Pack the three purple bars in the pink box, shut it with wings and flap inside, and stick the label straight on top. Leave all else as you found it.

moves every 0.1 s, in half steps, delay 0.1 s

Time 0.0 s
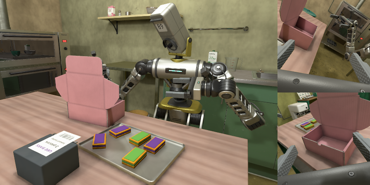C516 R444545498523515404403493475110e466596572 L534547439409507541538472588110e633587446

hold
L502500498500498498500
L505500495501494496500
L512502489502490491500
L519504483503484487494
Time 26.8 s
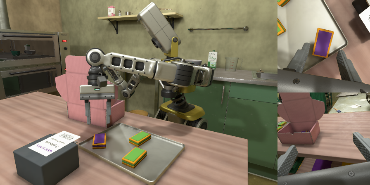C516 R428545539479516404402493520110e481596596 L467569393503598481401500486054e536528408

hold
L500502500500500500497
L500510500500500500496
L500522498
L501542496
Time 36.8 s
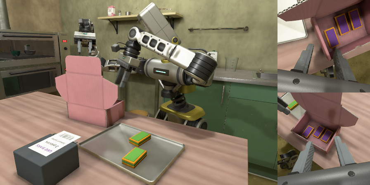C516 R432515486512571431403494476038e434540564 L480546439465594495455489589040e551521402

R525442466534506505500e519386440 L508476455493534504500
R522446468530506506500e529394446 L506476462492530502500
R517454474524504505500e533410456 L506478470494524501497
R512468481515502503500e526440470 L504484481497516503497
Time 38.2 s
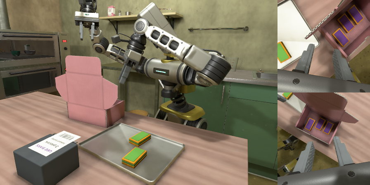C516 R439500475506589454403495478038e442507546 L483540427461592499483494598037e561522398

B499500526
R502500498 L502500498 B500500533
B499500539
R502500498 B499500544
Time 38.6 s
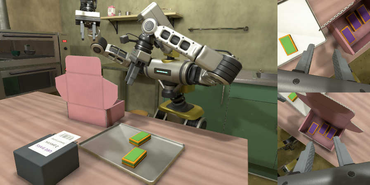C516 R443500466510589455405495470038e440507538 L492540422461592496475494597037e571522400

B499500550
B499500556
R500500498 B498500561
B498500566
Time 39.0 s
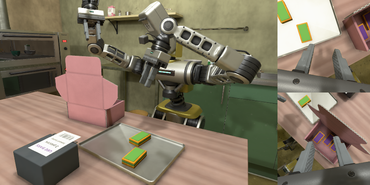C516 R453500450517589457411495456038e439507521 L508540414462592490460494591037e588522404

B498500570
L502500500 B499500573
B498500577
B498499580
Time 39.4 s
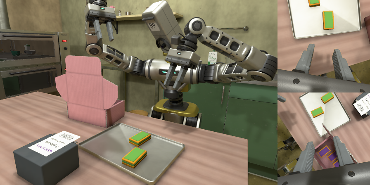C516 R471500431525589462422495438038e442507498 L532540407465592482442494581037e612523414

R502500500 B498499582
B498500583
B498500585
B498500586
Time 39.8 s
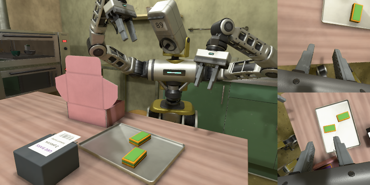C516 R496500414534589469440495420038e451507472 L561540406471592474424493564037e637523432

B498500586
B498500585
B498500584
B498500582
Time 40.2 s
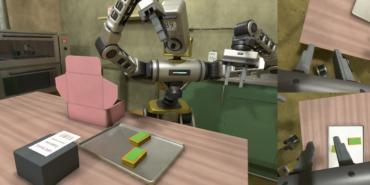C516 R525500403541589479462495408038e467507448 L590540413478592467410493542037e657523457

B498500580
B498500578
B498500575
B498499571
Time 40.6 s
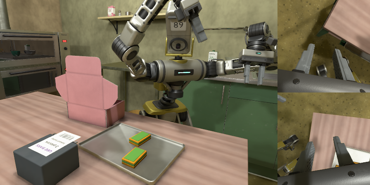C516 R554500401545589489485495401038e487507430 L615540425486592463402493520037e669523485

R498500500 B499499567
B499500562
B499500557
L500500500 B499500552
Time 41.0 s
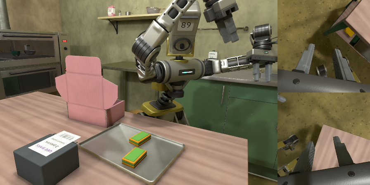C516 R578500404546589498504495400038e507507419 L632540439494592461400493500037e674523509

B499500547
B499500541
B499500535
L498500498 B499500528
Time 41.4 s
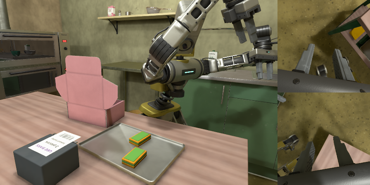C516 R593500409546589504518495402038e522507414 L643540451499592461401493487037e675523527

R498500498 B499500521
B500500514
L500500498 B500500508
B497500502
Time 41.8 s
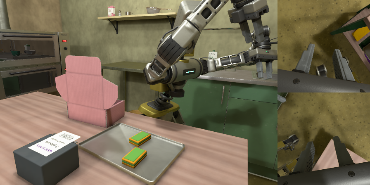C516 R600500411546589507524495403038e529507412 L646540456501592461402493481037e674522535

R498500500 B486500500
B472500499
B459500500
B449500500
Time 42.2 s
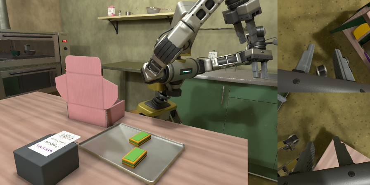C516 R594500417546589507524496403038e526508416 L641540462501592461402493481037e670522540

B442500500
B439500500
B441500500
B446500499
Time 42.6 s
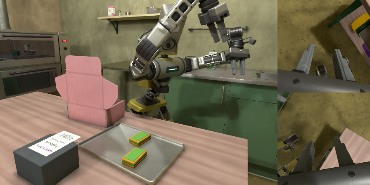C516 R578500436546589507524495403038e510507434 L625540481501592461402494481037e655522557

B456500499
B468500500
B482500500
B495500499
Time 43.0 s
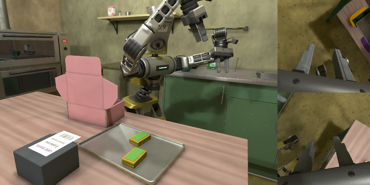C516 R566500449546589507523495403038e497507449 L613540494502592461402494481037e642522572

B501500493
B502500484
B500500475
B499500467
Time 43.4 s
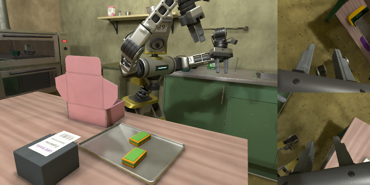C516 R563500448546589505520495402038e494508451 L611540491500592461401493484037e641522571

R498500498 B499500459
L498500498 B500500451
B500500443
B500500437
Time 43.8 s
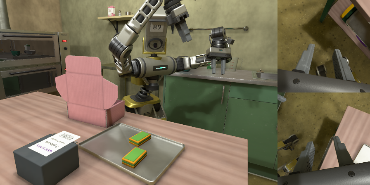C516 R547500443546589499508495400038e480508455 L601540480495592461400493497037e641522556

R498500500500502500500 B499500432
B499500428
B500500423
B500500420
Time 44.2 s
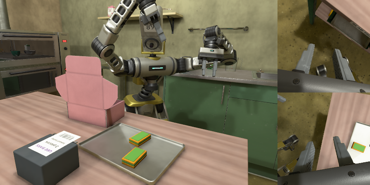C516 R521500440545589489486495401038e459508465 L582540465487592463402494518037e637522532

B500500418
L498498500 B500500417
B500500417
B500500418
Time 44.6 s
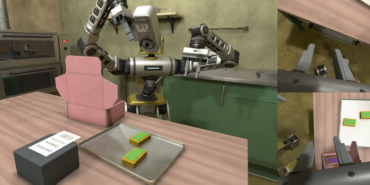C516 R491500444541589479462495408038e438508483 L556540453479592467409494542037e626522504

B500500420
B500500423
B500500427
B500500431
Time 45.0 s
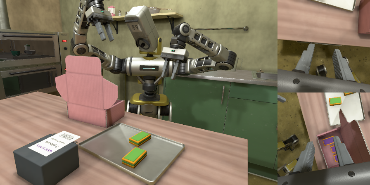C516 R464500454535589470441495419038e421508505 L529540447471592473422494562037e609522481

B500500436
L502500500 B500500442
B500500449
R502500500 B500500457
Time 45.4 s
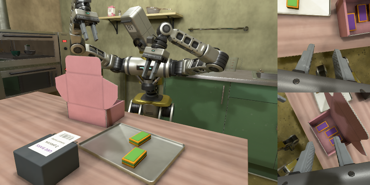C516 R445500466529589464427495431038e412508525 L508540448467592479434494575037e592522465

B500500465
R502500498 B500500473
L502500500 B500500482
R502500498500498500500 B500500491
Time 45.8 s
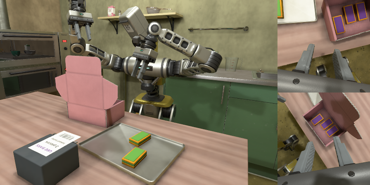C516 R436500473525589461421495439038e408508537 L497540450465592482442494581037e581522458

L502500500
R502500500
hold
hold
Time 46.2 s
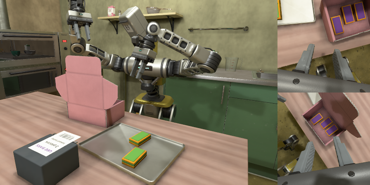C516 R436500474525589461421495439038e408508539 L496540450465592483443494582037e579522457

R500502498
R494508493500500498500e495502507 L498502492500504500500
R484520485497502497500e487504517 L496504482498508502500
R469536472495504495500e481510523 L491508467497516503500
R456554461494504493500e478524513 L488510454495524503500
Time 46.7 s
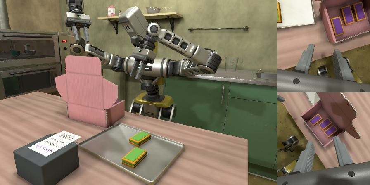C516 R433503472526588460420496440038e407508540 L495540447463591484447494584037e580523457

R446566451e482534502 L483514442495530505500
R439572448502502498500 L482514436495532505500
R438574452509500502500 L483514432495532505500
R437576457514496507500 L483516432493534506500
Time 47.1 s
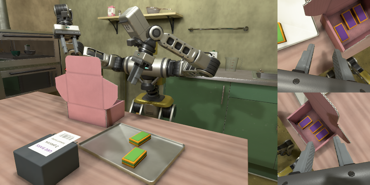C516 R422517461528587459419498441038e403514541 L492543435457590489466495594037e578527455

R440574462517494513500 L483516434494534508500
R446568471520494516500 L484516436493534506500
R461550482517494513500 L484512440493532506500
R475530489510496508500 L486510448495528505500
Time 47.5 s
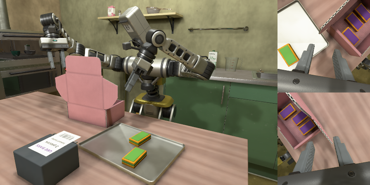C516 R410532454521594472422499437038e408517532 L489546420452588497491499600037e572530454

R489514496 L492508463497518503500
R496504499500500502500 L495506479497512503500
L498502490
hold
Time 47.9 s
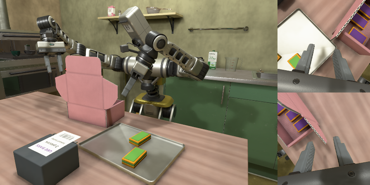C516 R407535453520595475423499436038e410517529 L487548413449586502504501600037e566531454

hold
hold
R500504500 L498500509
R502510500502502500500 L493502516502502498500
R504520499 L483506516
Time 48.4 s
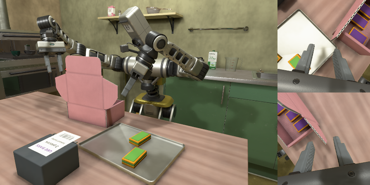C516 R408535453519595475423499436038e410517529 L487548414449586501504501600037e566531454

R507528496 L474508514
R511534495 L467510516
R513536495500500500497 L465510518500500500497
R515530501 L472510521
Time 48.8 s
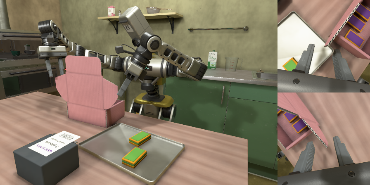C516 R409541452519595476422500437038e408520530 L482550417450587502505500600037e563531454

R516520509500500500497 L482506522500500502497
R518508514 L495504522
R512504518500500500497 L504500520500500500497
R507502515 L507500515
